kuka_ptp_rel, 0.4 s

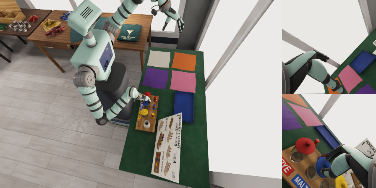R joints 16 36 -41 123 37 -95 78, 388 -143 137, 3 1 -100, 99 12 3, 30, tips 13 18 104, 18 61 105, 3 61 105. L joints 127 50 -80 75 130 -108 88, 508 92 660, 0 0 -100, -100 0 0, 81, tips 13 10 103, 18 -89 104, 3 -90 105. Torso joints 359. Base. Camera 515 -602 1129, -16 46 -87, 97 22 -6

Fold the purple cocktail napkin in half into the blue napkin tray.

R: PTP_REL {A1 0.36, A2 0.01, A3 1.12, A4 1.48, A5 2.04, A6 -2.45, A7 0.42}
